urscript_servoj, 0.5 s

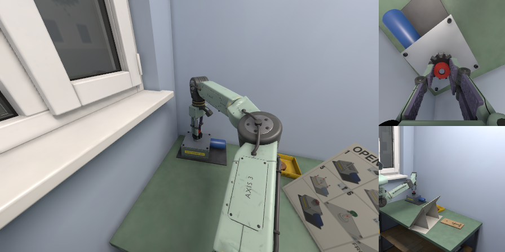R joints 16 115 -98 60 -65 96 164, 832 165 150, -1 0 -100, -87 50 0, 28. Torso joints 604. Base. Camera 243 27 537, 82 26 -51, 30 -95 0
servoj([0.2799, 1.9987, -1.7136, 1.0526, -1.1296, 1.6716, 2.8574])
rq_move(195)
set_torso([0.604])
set_base([0.000, 0.000, 0.0000])

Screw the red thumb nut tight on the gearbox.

servoj([0.2761, 1.9998, -1.7127, 1.0459, -1.1297, 1.6755, 2.8528])
rq_move(174)
set_base([0.000, 0.000, -0.0001])
